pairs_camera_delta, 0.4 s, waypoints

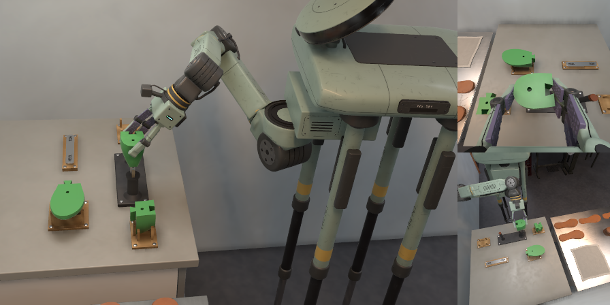R -228 -26 1527, -70 65 31, -19 -58 79, 62. Base. Camera 1072, 9 -81 -58

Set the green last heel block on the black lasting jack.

position x=-2 y=+15 z=+10 rotation rx=-0.3 ry=-0.3 rz=+0.4 grip=-9
